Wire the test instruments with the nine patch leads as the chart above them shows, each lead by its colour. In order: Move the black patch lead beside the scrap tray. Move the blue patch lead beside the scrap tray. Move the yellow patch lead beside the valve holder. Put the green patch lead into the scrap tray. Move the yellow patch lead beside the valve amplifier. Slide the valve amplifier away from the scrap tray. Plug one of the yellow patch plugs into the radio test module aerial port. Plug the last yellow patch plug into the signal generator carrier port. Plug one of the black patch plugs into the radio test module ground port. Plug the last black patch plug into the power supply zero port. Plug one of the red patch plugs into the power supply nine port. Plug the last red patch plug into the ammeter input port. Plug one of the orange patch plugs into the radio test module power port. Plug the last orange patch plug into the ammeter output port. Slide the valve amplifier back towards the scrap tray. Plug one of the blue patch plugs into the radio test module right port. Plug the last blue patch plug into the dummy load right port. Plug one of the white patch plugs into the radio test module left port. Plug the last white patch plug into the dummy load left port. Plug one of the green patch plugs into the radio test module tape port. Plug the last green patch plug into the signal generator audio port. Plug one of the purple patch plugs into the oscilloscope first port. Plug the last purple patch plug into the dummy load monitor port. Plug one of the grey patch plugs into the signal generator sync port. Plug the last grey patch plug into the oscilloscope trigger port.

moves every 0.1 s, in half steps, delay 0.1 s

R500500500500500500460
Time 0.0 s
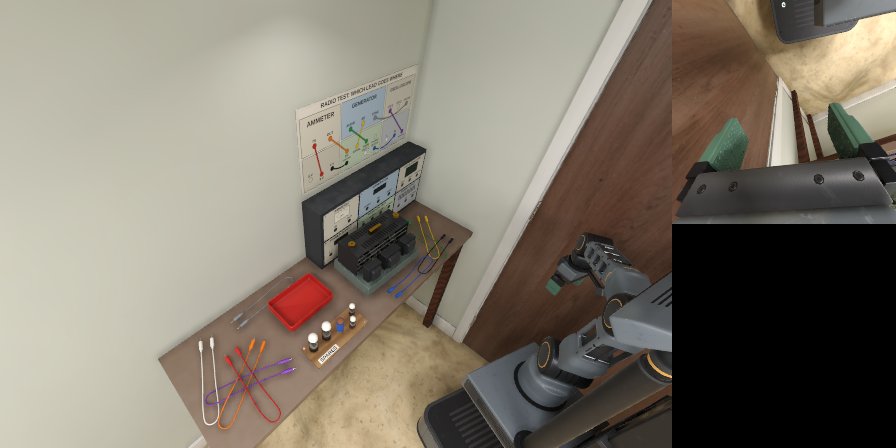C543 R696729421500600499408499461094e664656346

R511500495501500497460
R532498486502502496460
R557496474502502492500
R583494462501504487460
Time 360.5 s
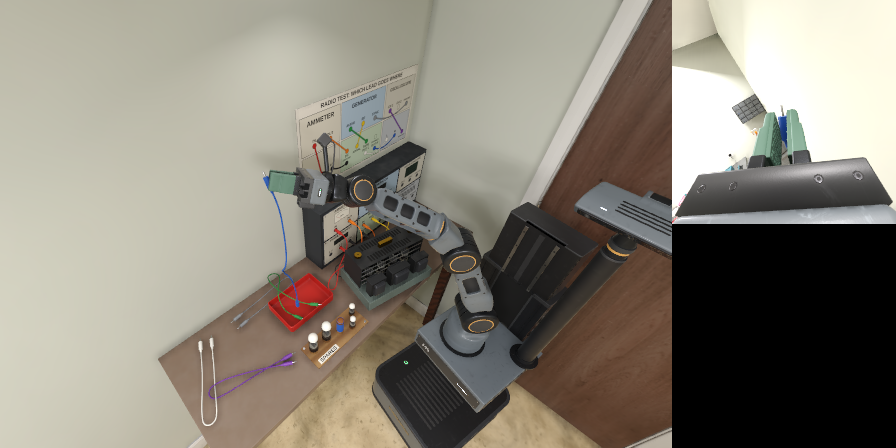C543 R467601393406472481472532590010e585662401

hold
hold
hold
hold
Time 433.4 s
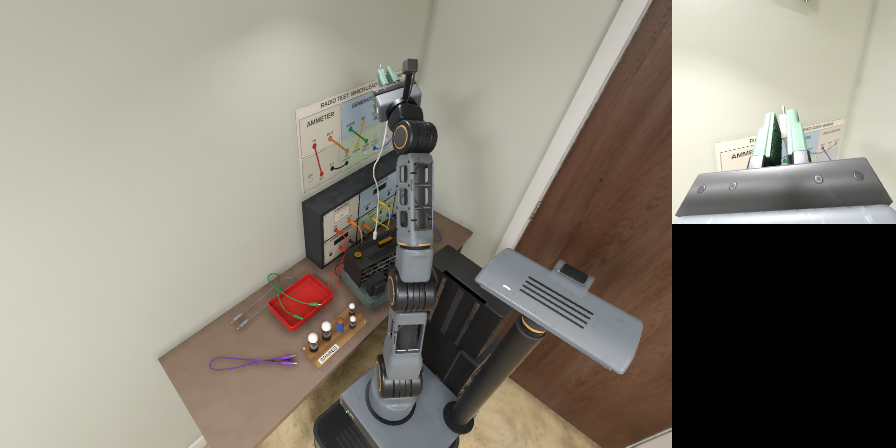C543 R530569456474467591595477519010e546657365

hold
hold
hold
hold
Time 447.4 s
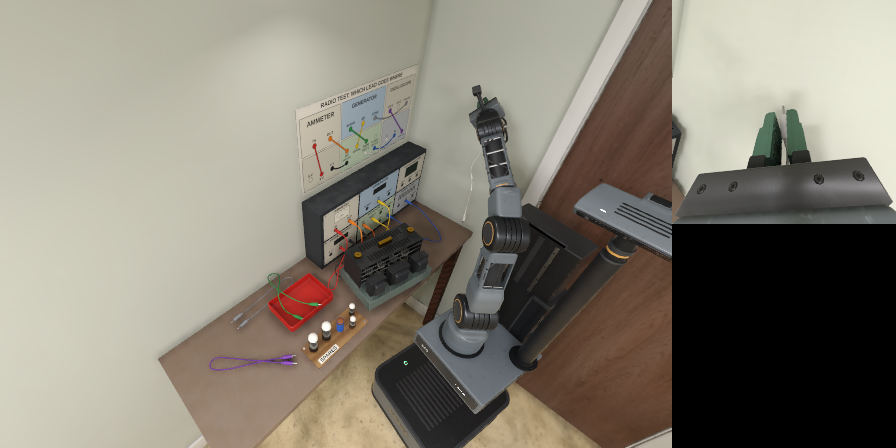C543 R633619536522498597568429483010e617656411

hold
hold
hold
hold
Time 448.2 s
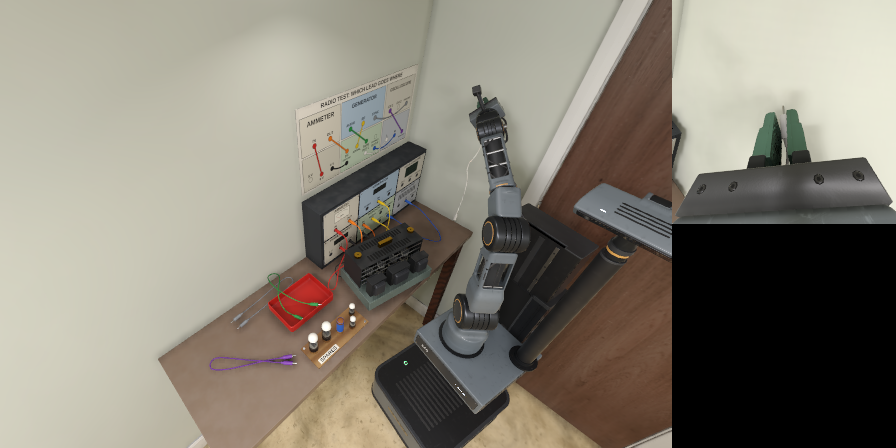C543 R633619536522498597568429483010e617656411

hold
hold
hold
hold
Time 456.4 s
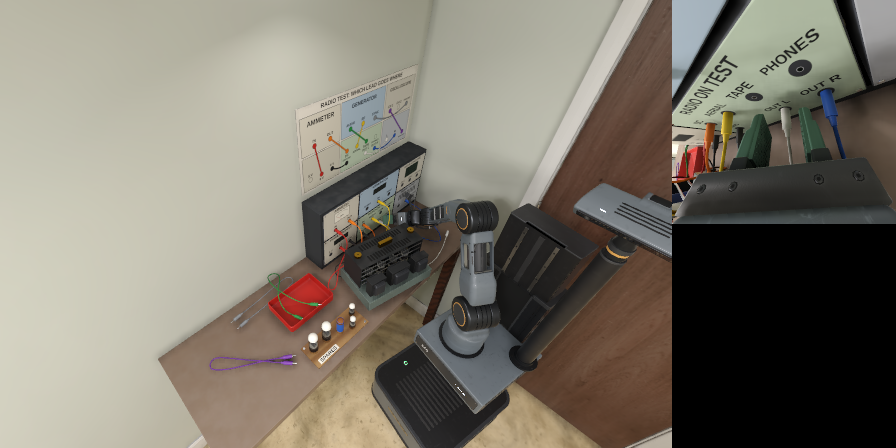C543 R561744520420545540560553560041e611665437

R560488442
R564488437
R563486439498502497500
R563488447496506493500
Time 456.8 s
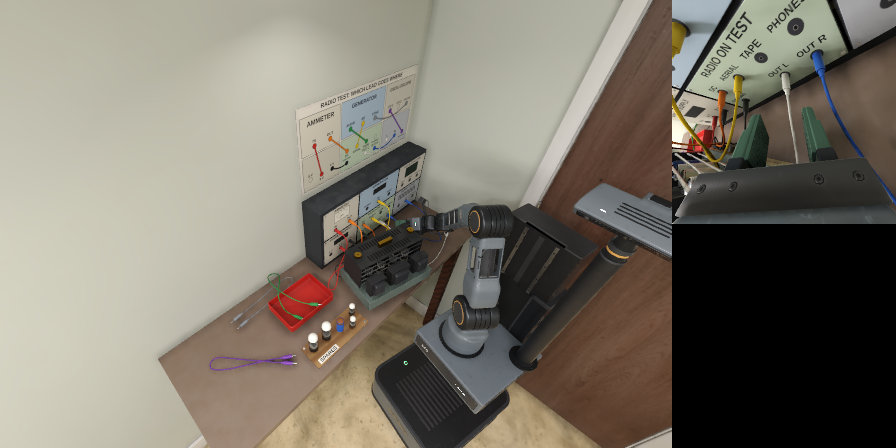C543 R572742509420545540560553560041e615661429

R565492479491520482500
R570494509489536472500
R578496528491548465500
R585500530495554463500
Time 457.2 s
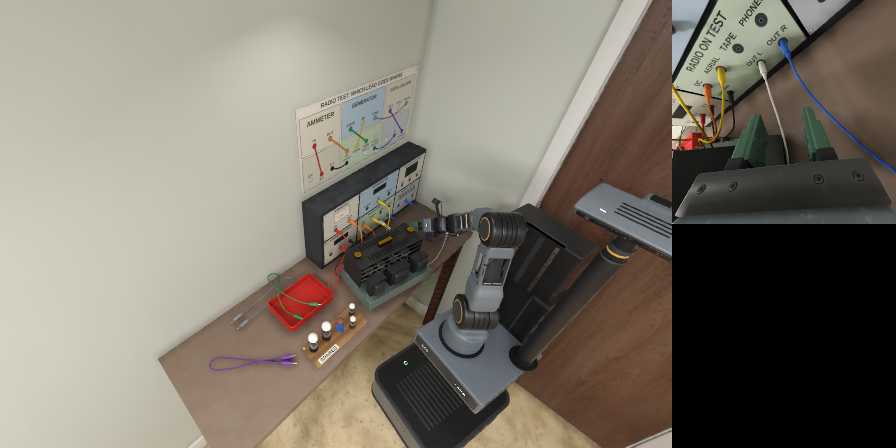C543 R587740506436558550577546545041e617657416

R592502530497556463500
R594502529501558466500
R595502528509558466500
R593504525512556468500
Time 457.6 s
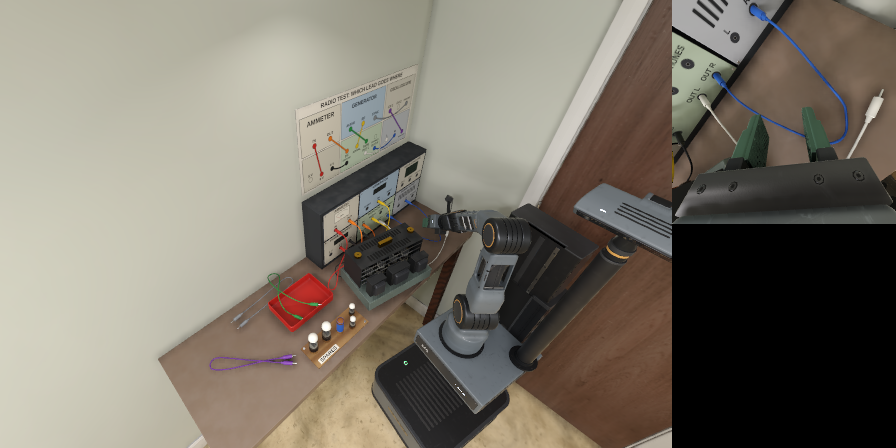C543 R608741512482570569598521504041e617656409

R580508519513548472500
R564510518513540480500
R556516516517534482500
R551534512518532483500
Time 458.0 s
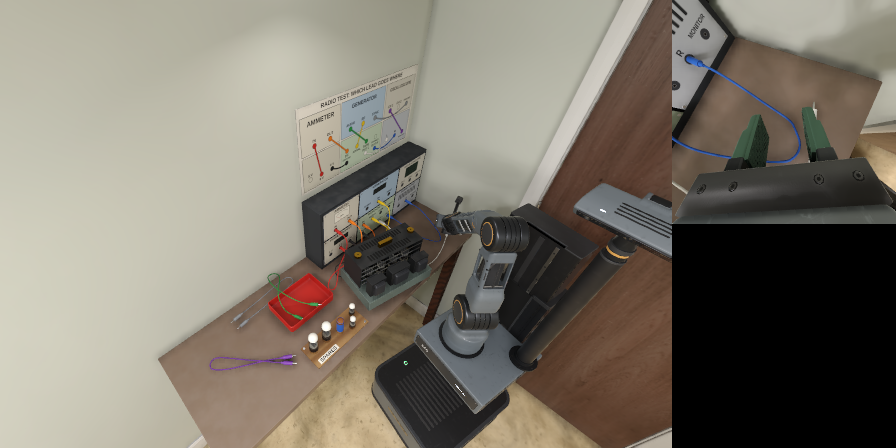C543 R623743516515563576597506476041e616656413

R543548510516532485500
R526550507511524488500
R513540501506514491500
R503522498
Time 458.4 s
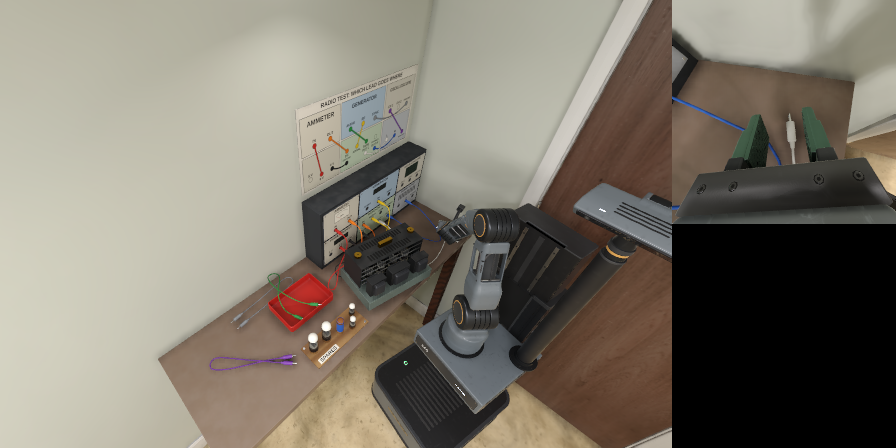C543 R629752517533555577592500460041e615659424

R500508500502502499500
hold
hold
R500500500500500500483
R502506499
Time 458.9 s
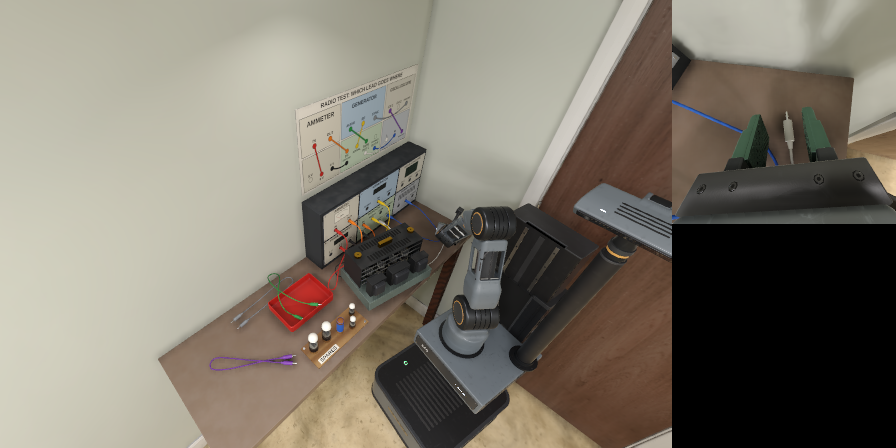C543 R629753517534554577591500459041e615660425

R502510499
R502512499498502501500
R500512500
R500512500
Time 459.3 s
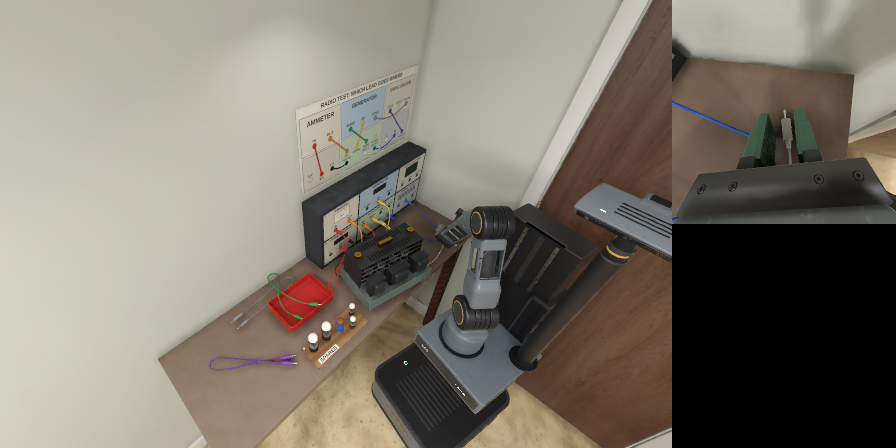C543 R629755517535555576591500458024e615660427

R501512502
R500512500
R500512500
R500512500
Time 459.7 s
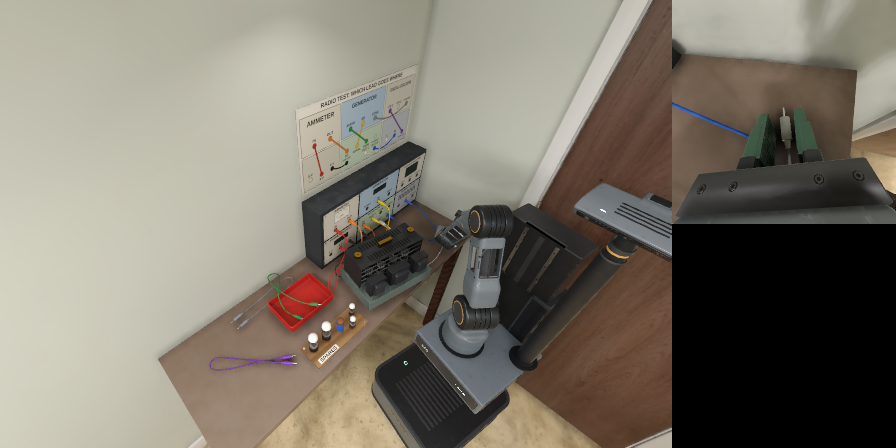C543 R629758517535555576591500458024e615661429

R500512500
R500500500
hold
hold
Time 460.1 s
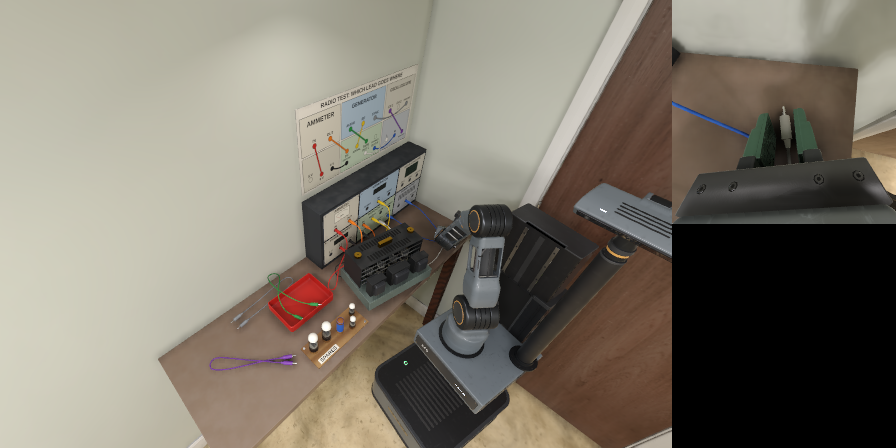C543 R629758517535555576591500458024e615661430

hold
hold
hold
R500500500500500500475
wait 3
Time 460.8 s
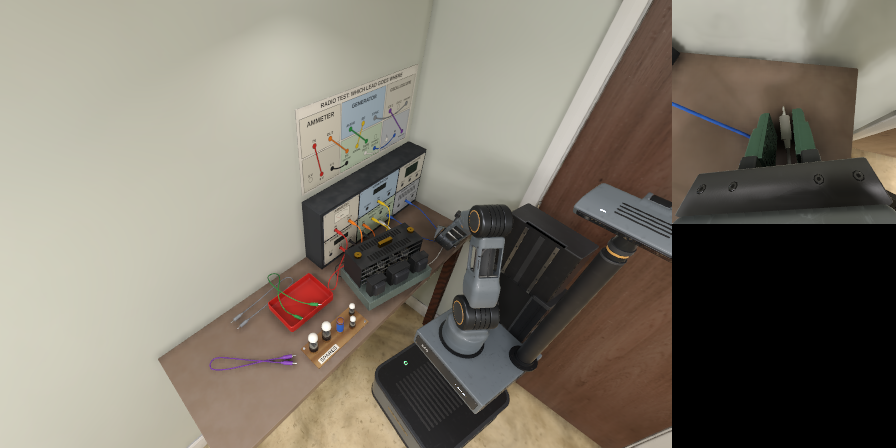C543 R630758517535555576591500458017e615661430

hold
hold
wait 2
R493478490497494499500
R481452482494486502500
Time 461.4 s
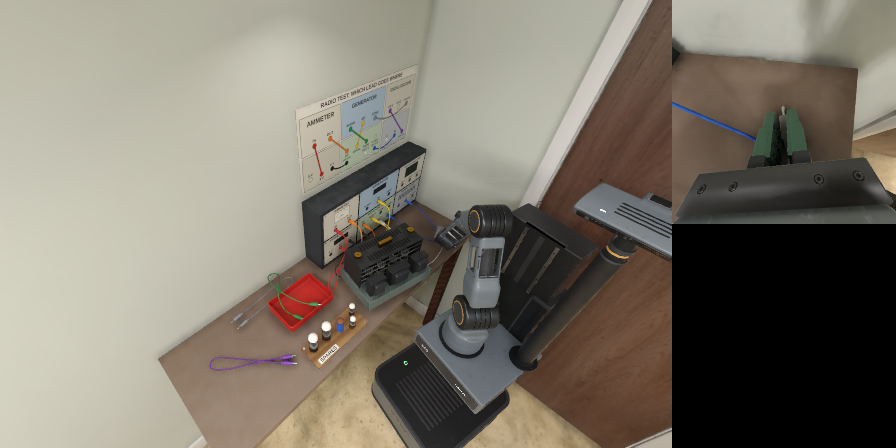C543 R629758517534555576591500459010e615660428

R457424490489470502500
R434416512486454500500
R412434541483440499500
R407468554482436502500
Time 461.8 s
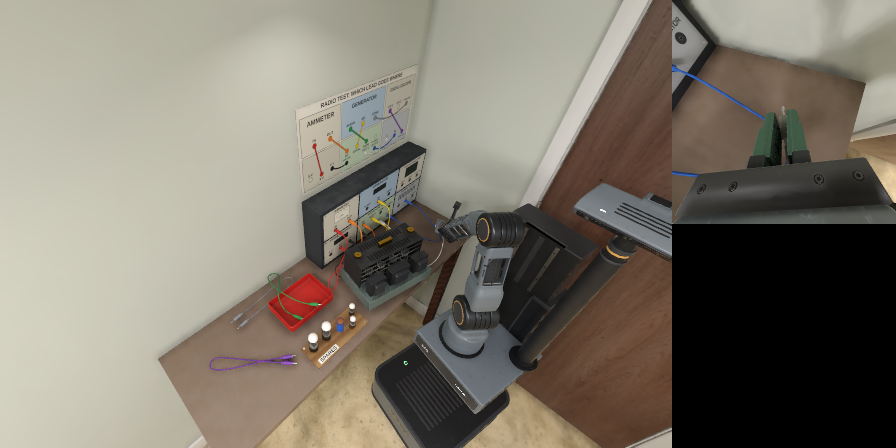C543 R619743517515561577598498483010e616656414

R428490547487450502500
R457496529495470503500
R472494519499480503500e501506516
R477498515499484503500e500496522
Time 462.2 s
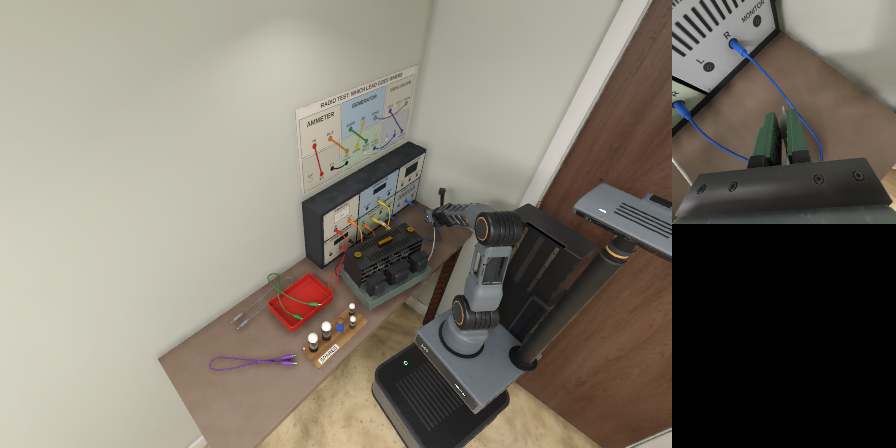C543 R606741525490567573599499514010e615659418

R476498518501484502500
R477506515500484500500
R479498516500484500500
R470502520499476503500
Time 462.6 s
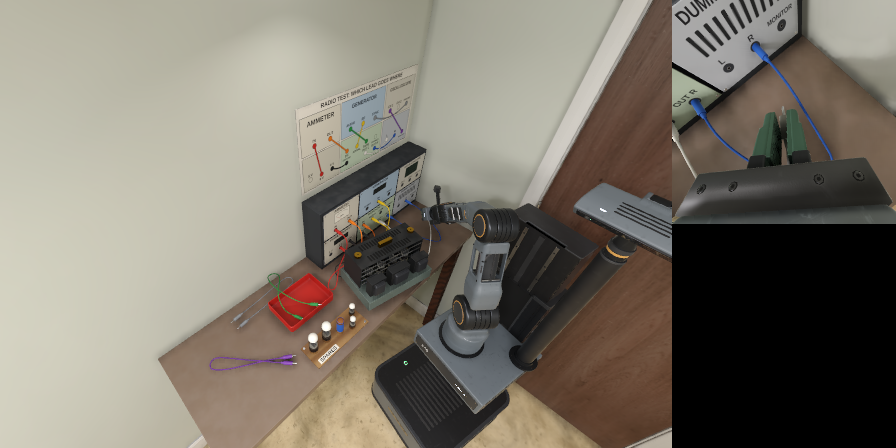C543 R601740528481567572597500525010e615659423

R447504535504460507500
R433508547511448509500
R431512552517446511500
R446514545515454509500
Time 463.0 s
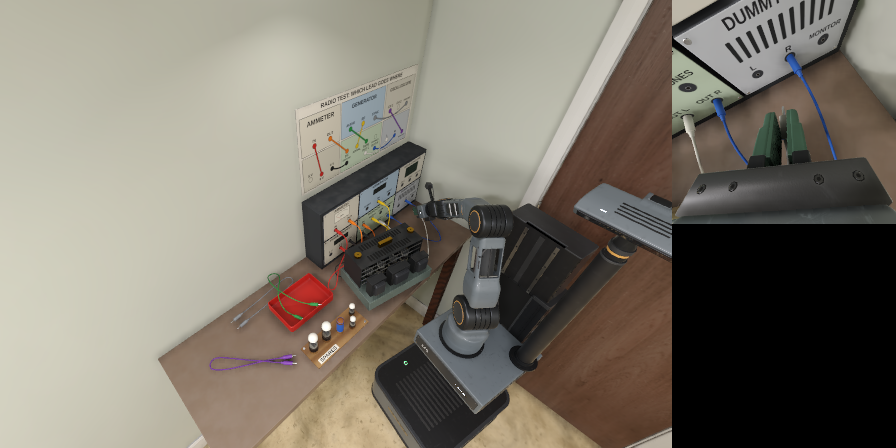C543 R590742536458563566585503552010e615664435

R462514533513466506500
R477512520512478504500
hold
hold
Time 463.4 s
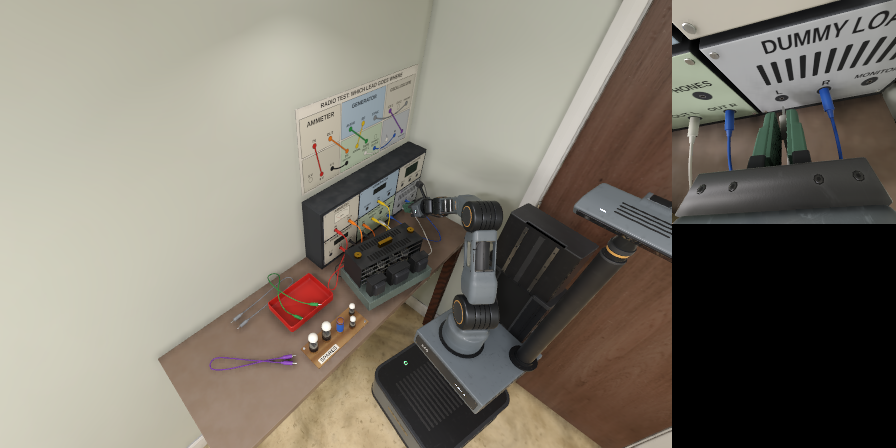C543 R583744542442555560572500569010e615668443

R500498500
hold
R498500501500498500500
R498500501
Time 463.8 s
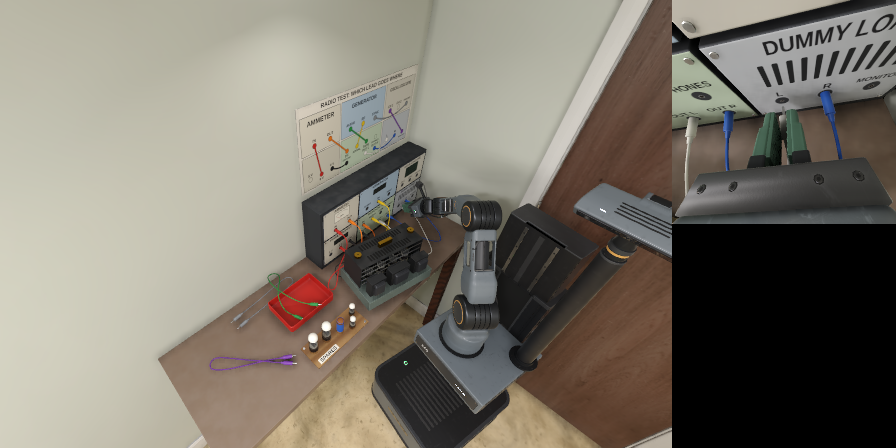C543 R583745543441554560572500570010e615668443

R498500504
R496500505
R493500504
R492500506
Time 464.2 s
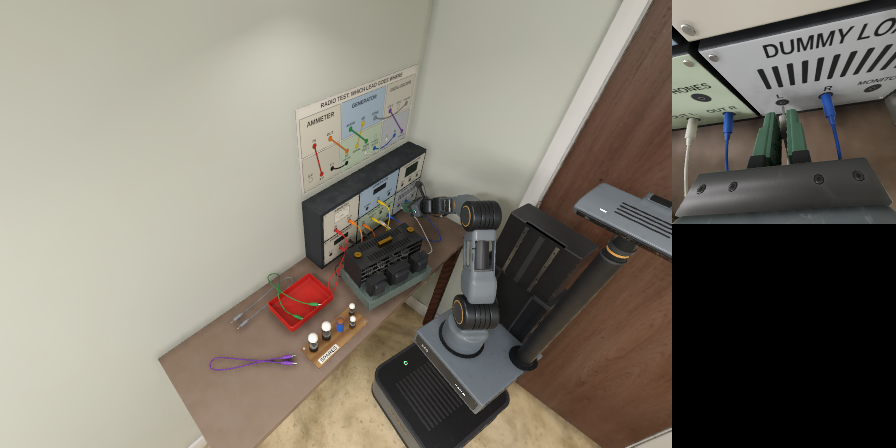C543 R582744543441554560571500570010e615669444

R493500507
R493502507
R496500505
R497500502
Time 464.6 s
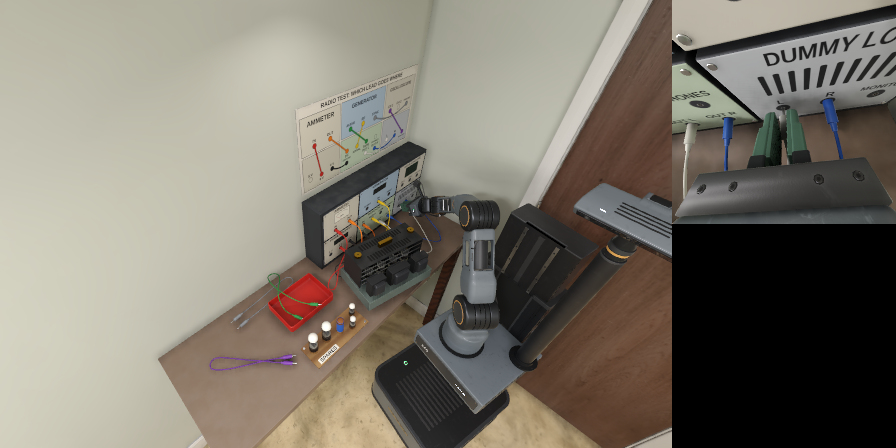C543 R581745545441554560571500570010e614669445

hold
hold
R493500507
R489500512
R486500514
